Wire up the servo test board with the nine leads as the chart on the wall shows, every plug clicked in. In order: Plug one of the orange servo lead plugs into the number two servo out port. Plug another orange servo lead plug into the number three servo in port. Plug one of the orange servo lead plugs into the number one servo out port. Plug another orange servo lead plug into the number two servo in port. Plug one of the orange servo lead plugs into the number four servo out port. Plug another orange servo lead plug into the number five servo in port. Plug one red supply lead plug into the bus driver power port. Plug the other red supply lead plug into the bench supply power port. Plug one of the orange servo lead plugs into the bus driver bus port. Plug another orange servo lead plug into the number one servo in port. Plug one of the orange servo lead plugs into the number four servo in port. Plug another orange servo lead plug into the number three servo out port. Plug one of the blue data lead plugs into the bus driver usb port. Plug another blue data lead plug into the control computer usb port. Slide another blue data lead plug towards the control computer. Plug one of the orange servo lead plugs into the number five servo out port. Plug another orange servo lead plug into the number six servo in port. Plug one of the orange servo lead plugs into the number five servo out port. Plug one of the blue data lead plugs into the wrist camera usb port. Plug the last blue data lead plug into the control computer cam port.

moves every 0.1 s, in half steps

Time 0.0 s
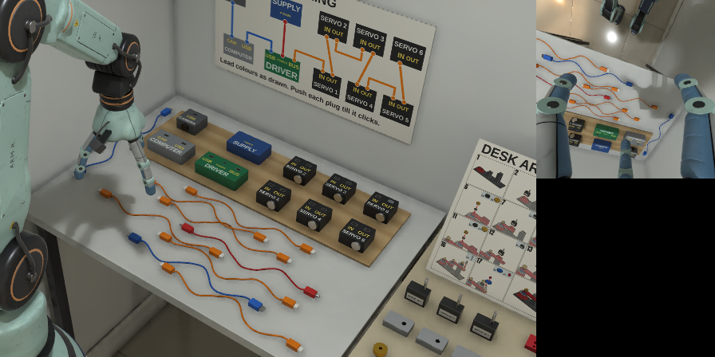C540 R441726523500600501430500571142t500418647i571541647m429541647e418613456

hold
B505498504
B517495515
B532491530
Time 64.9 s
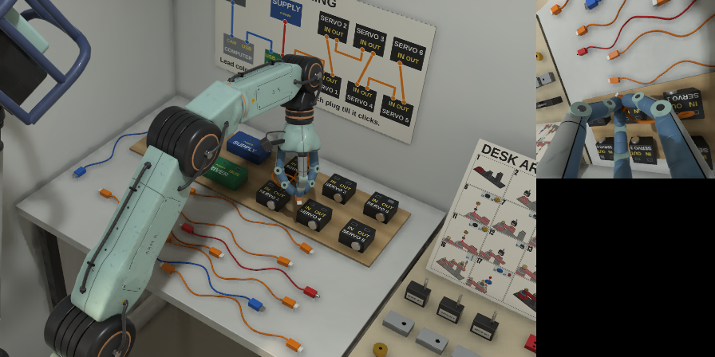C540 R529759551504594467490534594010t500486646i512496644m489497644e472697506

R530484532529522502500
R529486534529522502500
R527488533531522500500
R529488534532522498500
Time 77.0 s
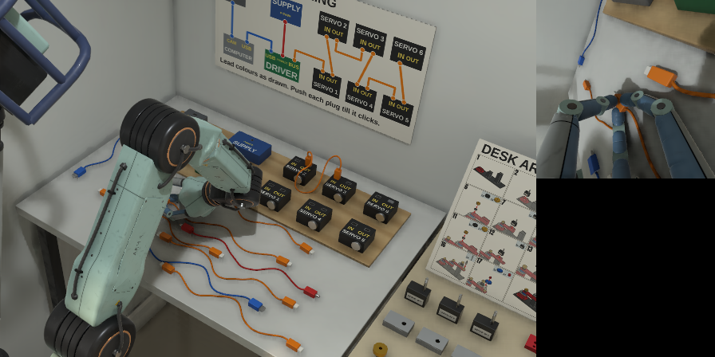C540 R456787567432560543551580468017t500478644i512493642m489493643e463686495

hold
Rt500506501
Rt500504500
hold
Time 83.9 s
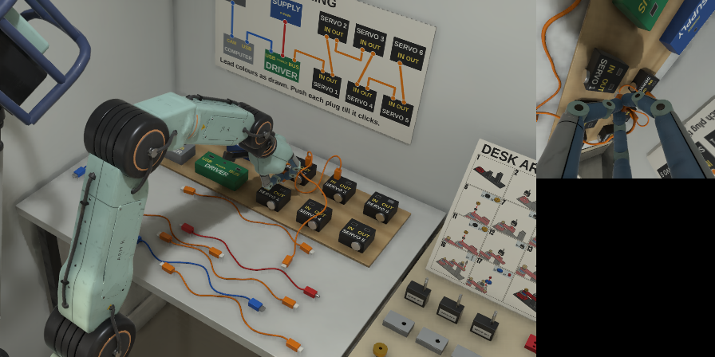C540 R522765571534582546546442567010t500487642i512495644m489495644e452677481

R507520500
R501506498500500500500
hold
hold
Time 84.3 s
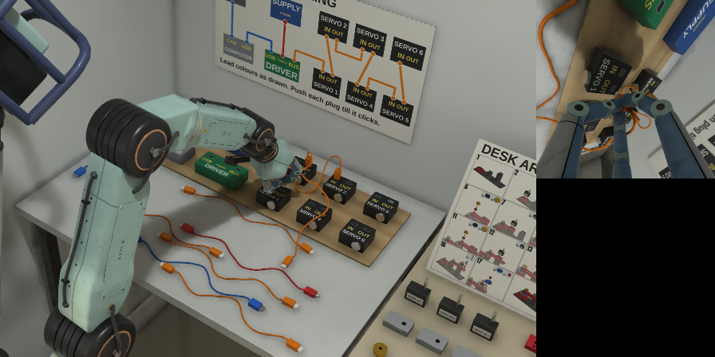C540 R522767571534581547546442567010t500487642i512495644m489495644e453678481

R497508501501504498500
R496514500502506497500
R496514500502504497500
R500510500
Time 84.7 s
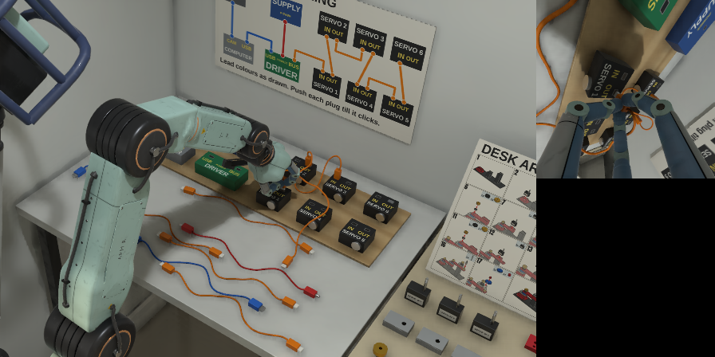C540 R522769571537580547546440565010t500487642i512495644m489495644e452678481

R500510500
R500510500
R500508500
R500510500
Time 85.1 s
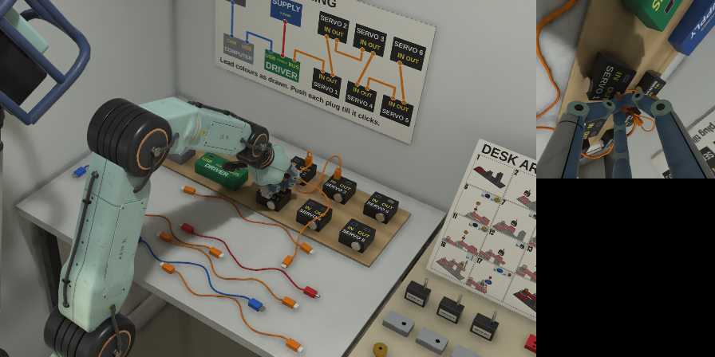C540 R522770571537580547546440565009t500487642i512495644m489495644e453678482

hold
hold
hold
R501512503
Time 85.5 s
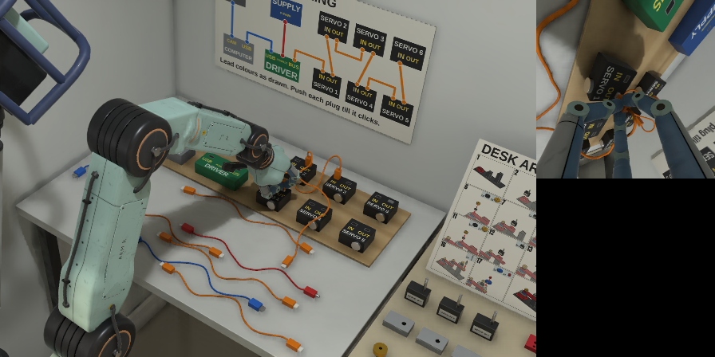C540 R522771571538580547546440565009t500487642i512495644m489495644e453678482

R501518503
R500520500
R500522500
hold
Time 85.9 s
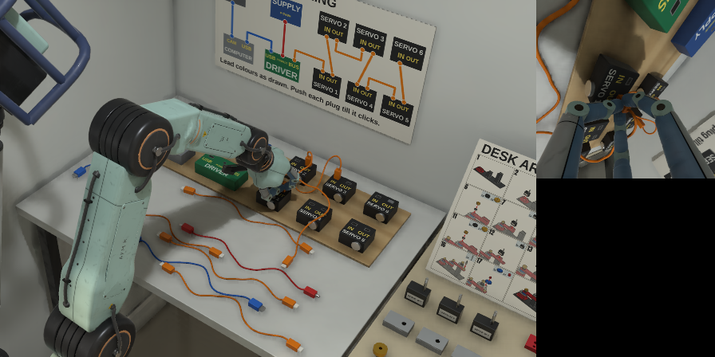C540 R522772571538580547546439565008t500488641i512496644m489496644e453678483

hold
hold
R501508503t500497502i481494489m519493488
R501504503t500501500i499500500m501500500
R500504500t500499500i502501500m499501500
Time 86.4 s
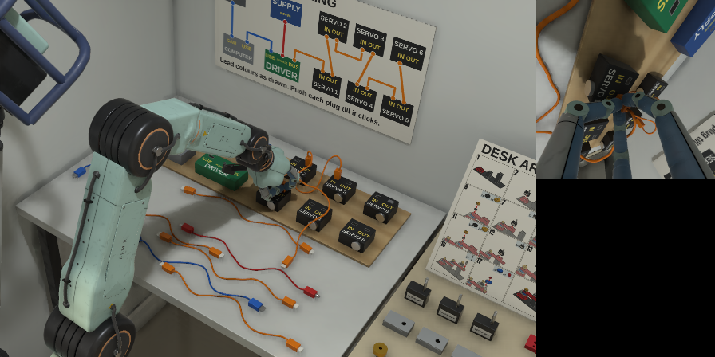C540 R522772571538580547546440565011t500486642i513495644m488495645e453678483

R500504500t500499499i502502500m498502500
R500502500
R498498499t500498500
R496496495t500499500
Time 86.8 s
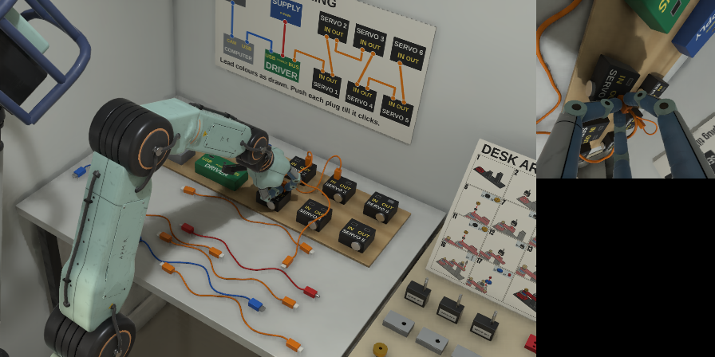C540 R521772571537580547546440565014t500485641i515497644m486497645e453678483

R492494490t500503500
R488490485t500505500
R485482479
R484466476496498502500t500499502i504507501m495507501
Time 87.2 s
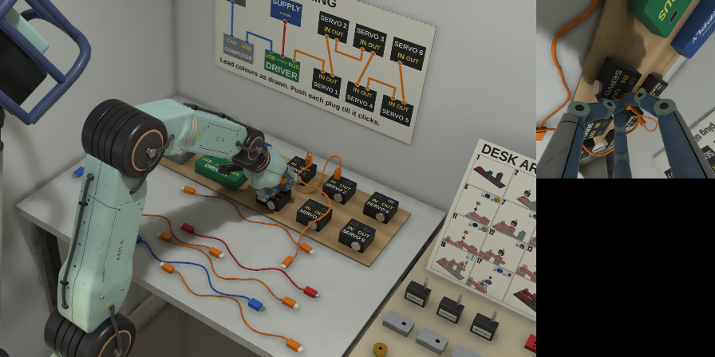C540 R519770568537580547546440565011t500489641i515497644m486497645e451676479

R487450471491496506500t500494503i503510501m496510501
R493440461483494513500t500493504i503510502m497510501
R500442451475490518500t500494503i501507502m499507501
R508458449471488520500t500496502
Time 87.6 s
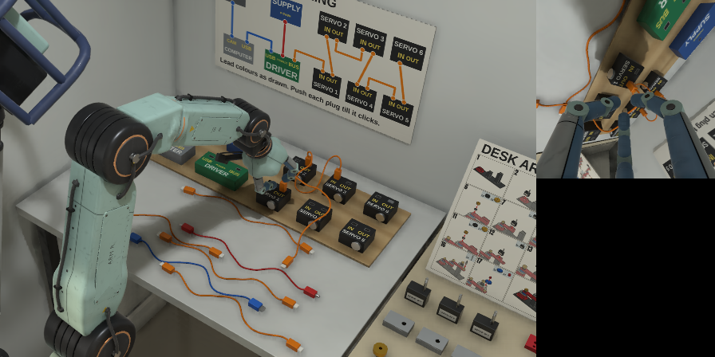C540 R517758559528588539547452574021t500482645i518508646m483508646e446674473

R515476448470490522500
R520494449469492521500i500501500
R521506454467492520500t500499500i500501500
R522514460465492519500m500501500
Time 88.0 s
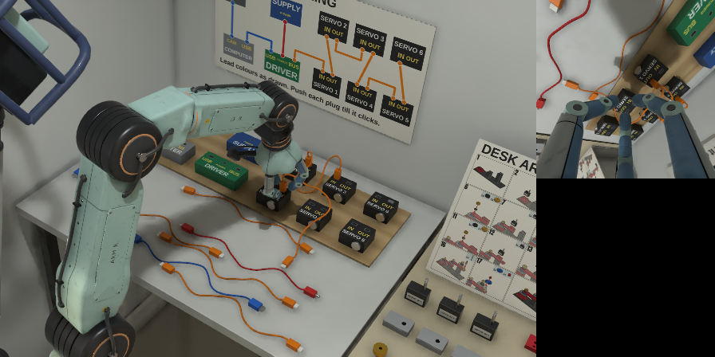C540 R519756548512597520547477585024t500480646i518510647m483509646e451676477

R521518466465492519500
R520522470466494517500
R517524475466494517500
R515524479466494517500
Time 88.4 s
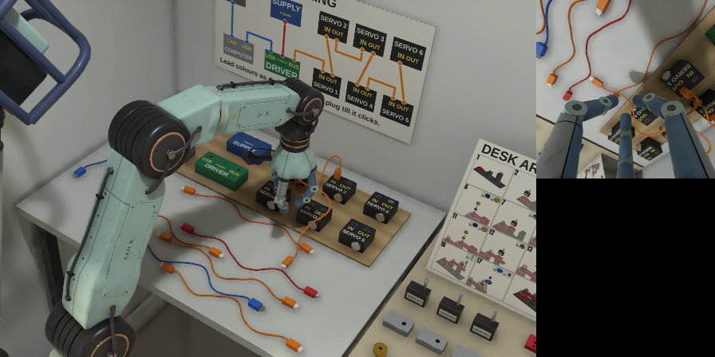C540 R523760540498600496544505590025t500480646i518510647m483510646e461682487

R514526481465496516500
R513528482465496516500
R511526486465496516500
R509528485465494516500
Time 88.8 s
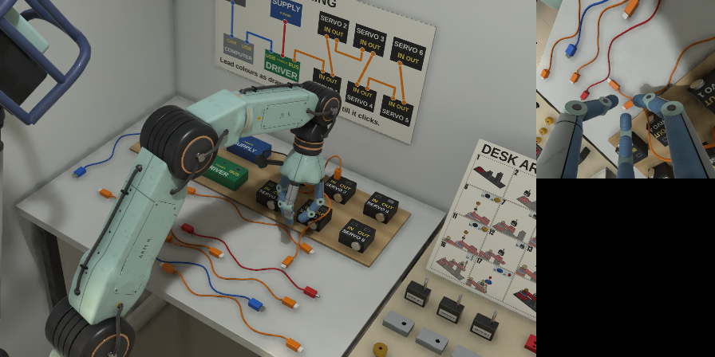C540 R526765536487595470539533586025t500480646i518510647m483510646e472691497

R508530486466494514500
R507528488466496514500
R505530491464496513500
R504532493464496513500
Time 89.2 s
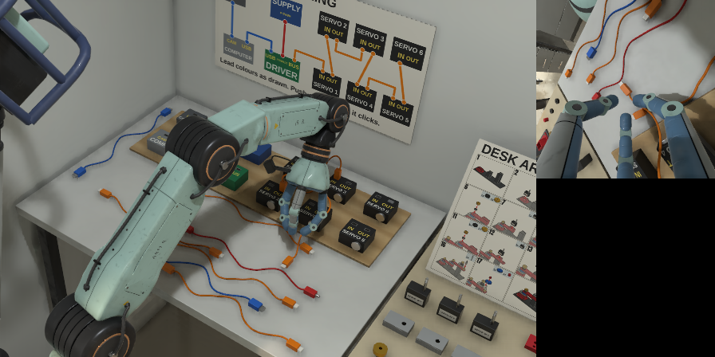C540 R527771532478582447531558576025t500480646i518510647m483510646e480703507

R504532493466496514500
R502532492478496510500
R500530493488498504500
R499516495
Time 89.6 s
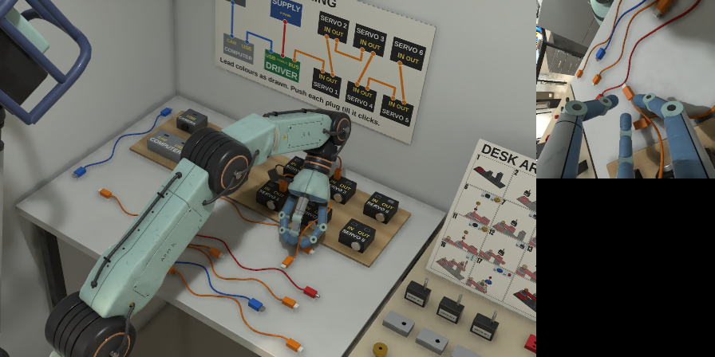C540 R527777530474569433525572565025t500480646i518510647m483510646e485713513

hold
hold
hold
R494512480500506500500
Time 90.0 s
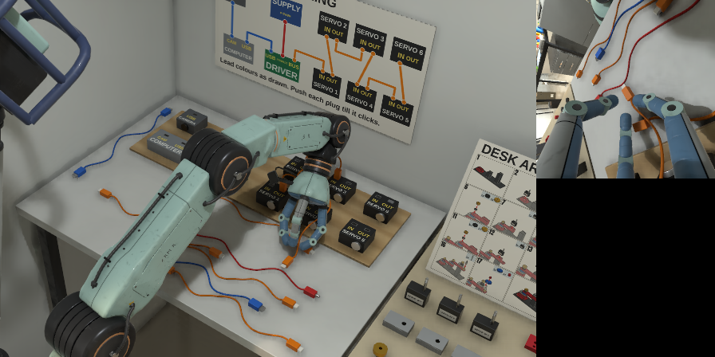C540 R527779530474569433525572564025t500480646i518510647m483510646e485713513

R488524462500510500500
R490524470500508500500
R494520487
R499516497
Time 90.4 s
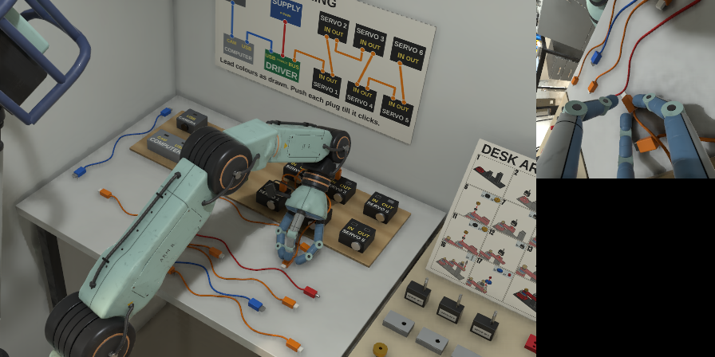C540 R525784525471569434528573563025t500480646i518510647m483510646e485710510

R500508500
hold
R500504500
Ri500502500m499502501
Ri500503500
Rt500504500i496500500m503500501
hold
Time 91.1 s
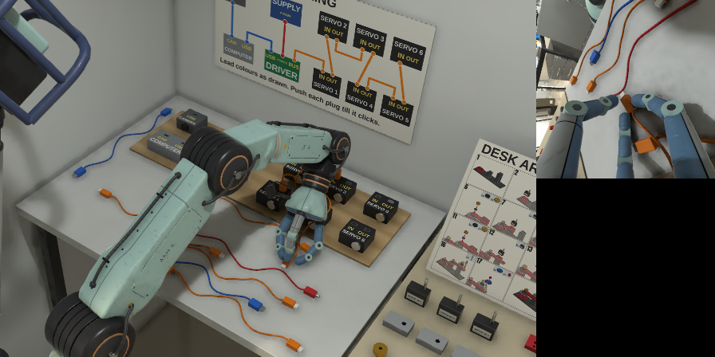C540 R525784525471569434528572563022t500480646i517508646m483508646e485711510

R500504500t500504501m504499501
R500506500t500504500i496499500m504499500
R500508500t500505500i499501501m505499500
R500508500t500505500i501502501m500502500
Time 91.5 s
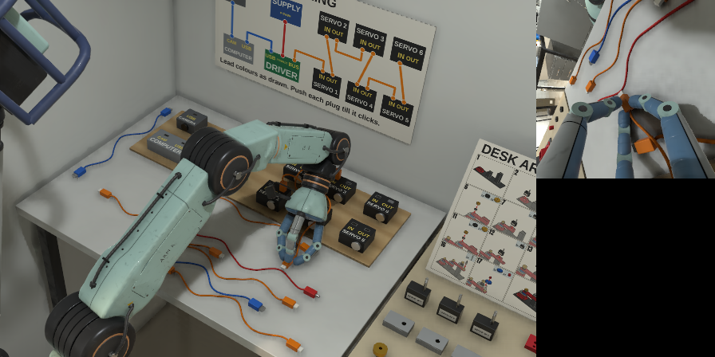C540 R525785525471569434528572563013t500486647i514505646m486505646e486711511

R498510499t500505500
R498512499t500505500
R499514497t500505497i493501498m508500497
R499516497t500515491i481494490m521493489
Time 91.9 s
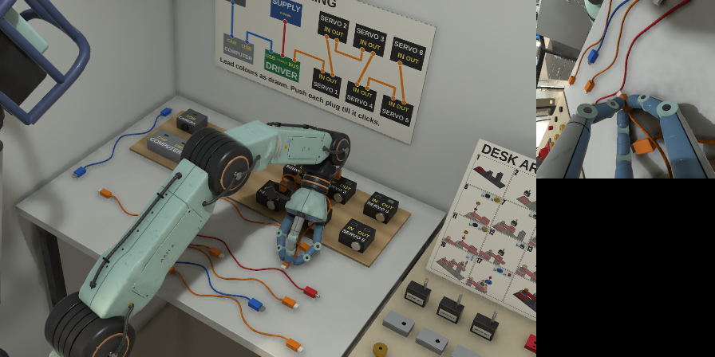C540 R525785525471569434528572563010t500489647i514503645m486503645e486711511

R499518497t500511493i486497493m515496493
Ri487498494m514497494
Ri486498494m514497493
R499514497503500499500t500513494i485497494m515497493
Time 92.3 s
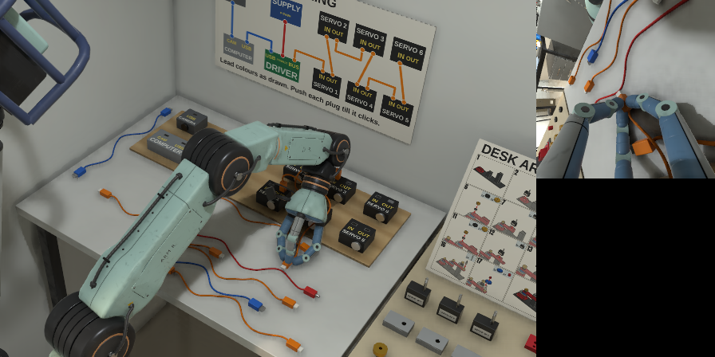C540 R525785525470568433528573563009t500488646i513502644m488501645e486712511

Rt500514493i484497493m516496492
Ri483496492m517496491
Rt500515492i482496491m518495490
Rt500499499m519495490
Rt500488500
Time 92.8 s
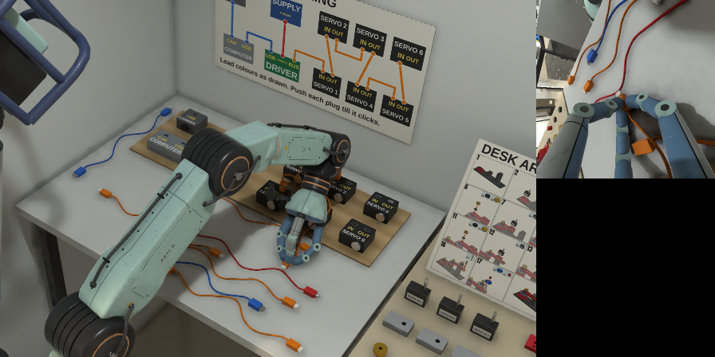C540 R526786525470569434528572563010t500486646i513500644m488500644e486712511

R499514497t500489499
Rt500488499m518499491
Rt500494499i483502492m517502492
Rt500502501i483503493m517502493
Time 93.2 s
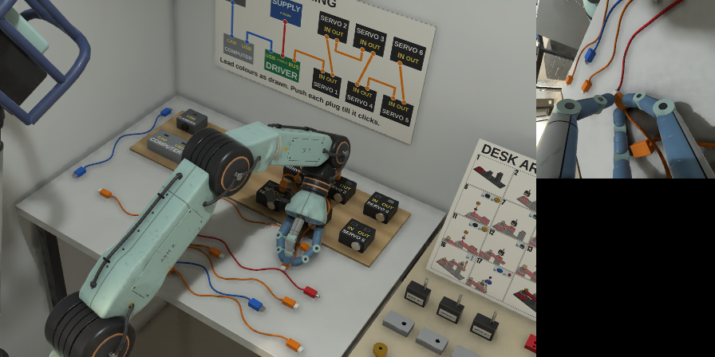C540 R525787525471569434528572563019t500474645i513496643m489496643e486712511

hold
hold
hold
hold
Rt500504499i495508501m505508501
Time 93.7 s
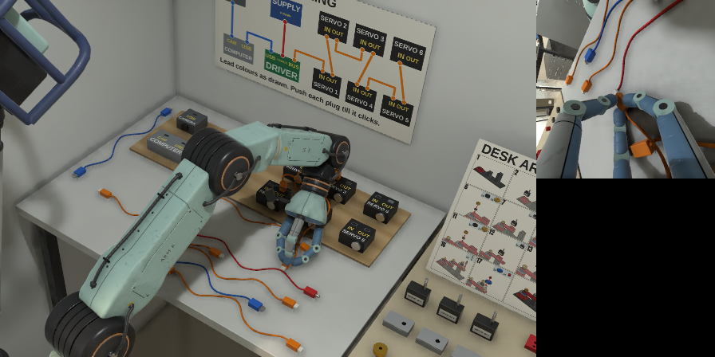C540 R525787525471569434528572563016t500478646i513496643m489496643e486712511

Rt500515494i482501493m517501493
Rt500524487i471495482m528494481
Rt500523486i467492475m533491475
Rt500520488i467491475
